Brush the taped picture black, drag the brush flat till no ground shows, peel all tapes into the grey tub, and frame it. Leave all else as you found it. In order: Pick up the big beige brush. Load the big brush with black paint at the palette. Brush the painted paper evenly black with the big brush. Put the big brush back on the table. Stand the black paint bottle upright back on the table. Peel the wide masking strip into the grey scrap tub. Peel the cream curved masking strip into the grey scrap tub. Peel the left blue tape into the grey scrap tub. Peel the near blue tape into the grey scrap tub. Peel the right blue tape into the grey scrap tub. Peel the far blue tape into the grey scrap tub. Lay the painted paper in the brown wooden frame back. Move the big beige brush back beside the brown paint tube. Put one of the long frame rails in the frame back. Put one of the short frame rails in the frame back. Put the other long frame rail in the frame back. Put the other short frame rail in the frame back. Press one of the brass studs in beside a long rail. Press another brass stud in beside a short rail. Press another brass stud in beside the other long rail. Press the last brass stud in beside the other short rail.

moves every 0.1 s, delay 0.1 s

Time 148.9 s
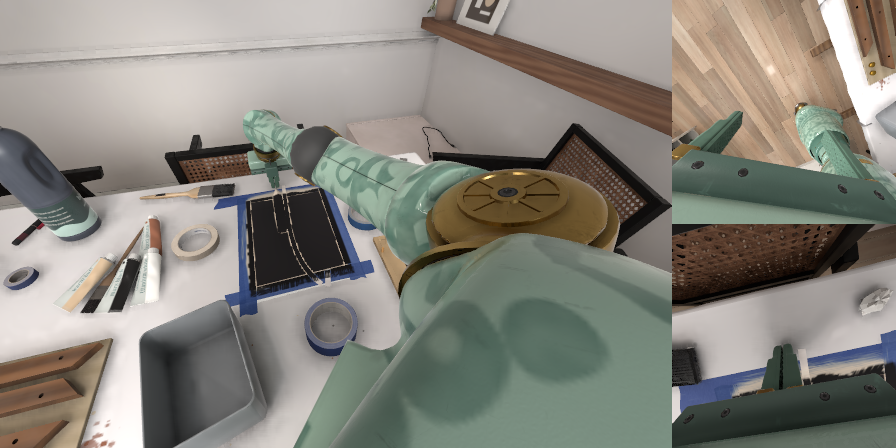C545 R454624422496597523597498525001e492554349 L388542171500600501548499588110e447479129 E438545

hold
hold
hold
hold
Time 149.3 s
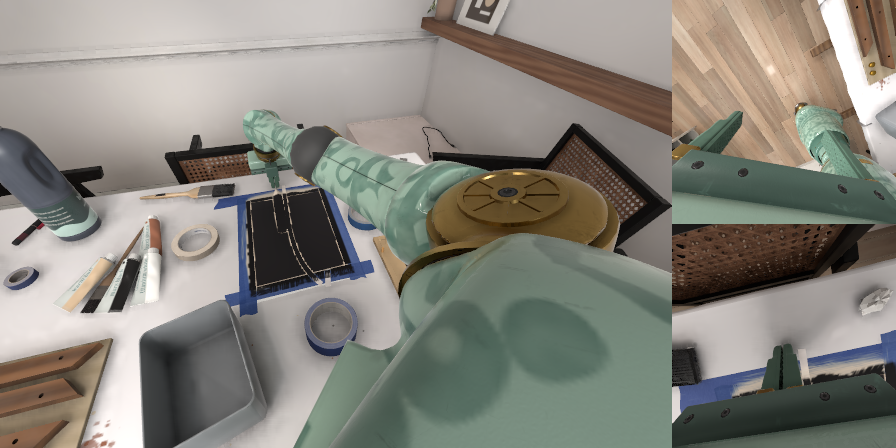C545 R454624422496597523597498525001e492554349 L388542171500600501548499588110e447479129 E438545

hold
hold
hold
R500499496500500501500
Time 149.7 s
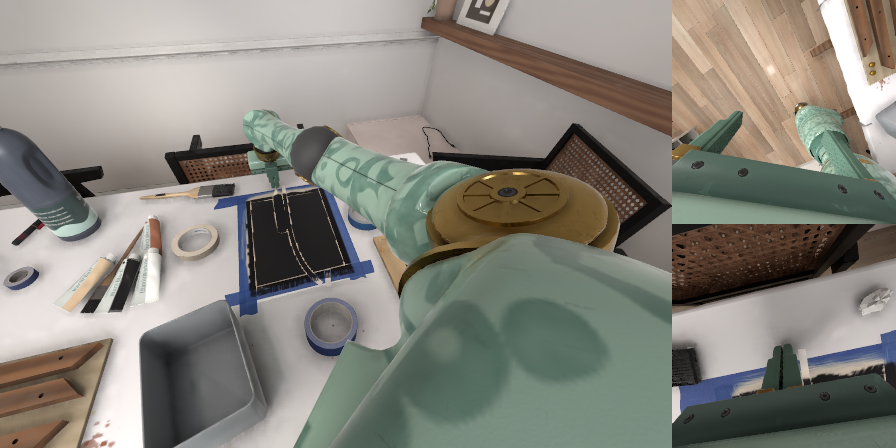C545 R454624422496597523597498525001e492554349 L388542171500600501548499588110e447479129 E438545

R501494492e532533505
R504490490500500501500e527526502
R504488487499500502500
R505488482
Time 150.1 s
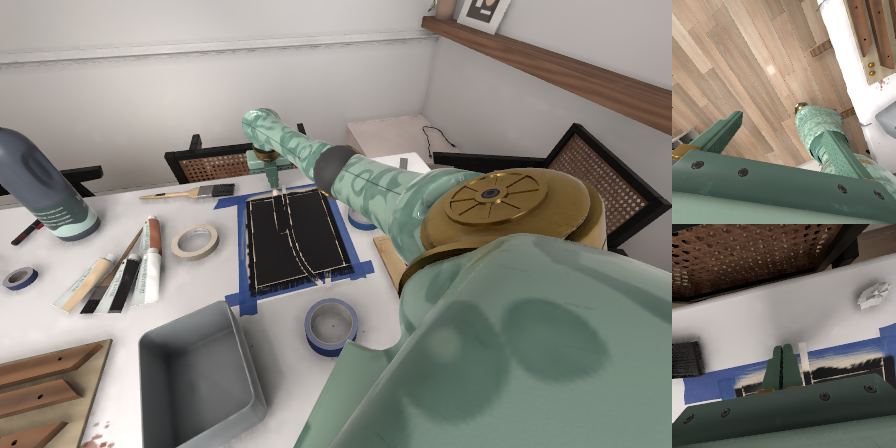C546 R454622419495597524597499525001e505566351 L388542171500600501548499588110e447479129 E438545

R507487477
R507487475
R507487475
R505491482
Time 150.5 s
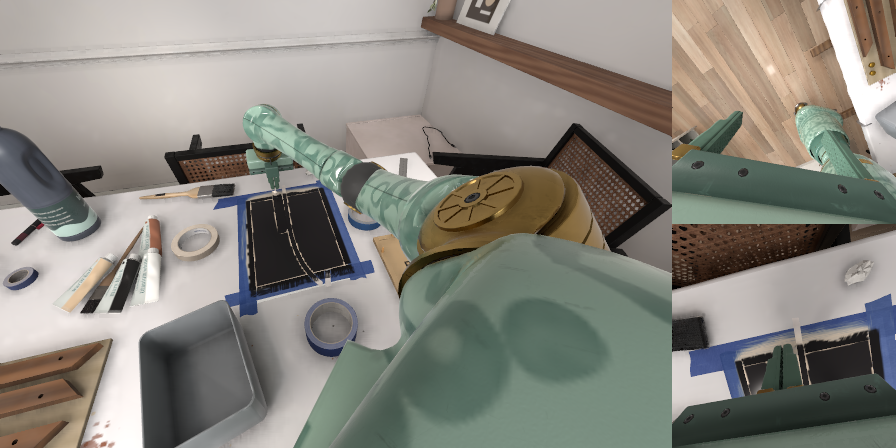C546 R456617410494597523597500525001e514572350 L388542171500600501548499588110e447479129 E438545

R503497492
hold
hold
R504491483499499501500
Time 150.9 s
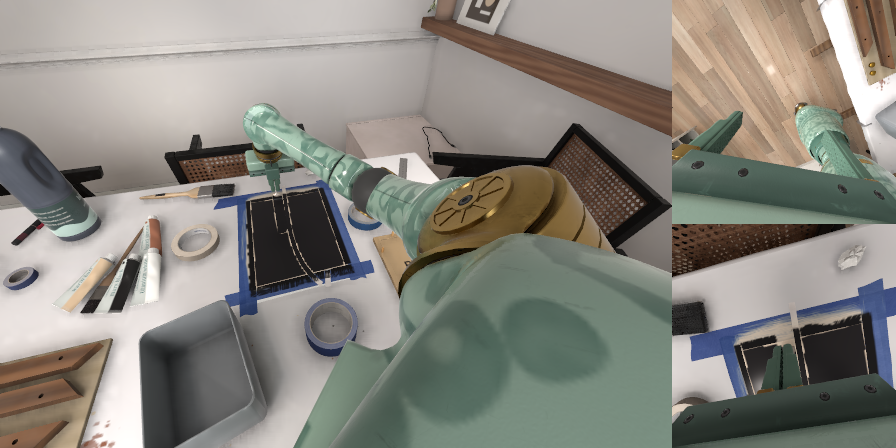C546 R458615405494597523597500525001e518574350 L388542171500600501548499588110e447479129 E438545

R508482466497498502500
R511478461496497503500
R510477461494496504500
R509475463493496504500
